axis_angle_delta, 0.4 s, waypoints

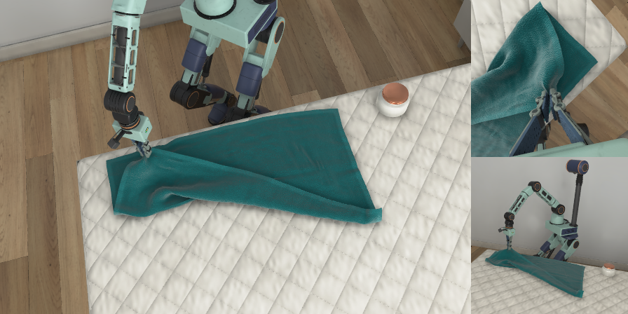R 575 55 716, 0 1 -100, 21 -98 -1, 4. Camera 1014 790 2039, -37 -31 -88, -52 85 -8

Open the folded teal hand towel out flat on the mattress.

position: 11.7 6.3 8.5; rotation: 0.01 -0.41 0.91 8.7; gripper: 0.0
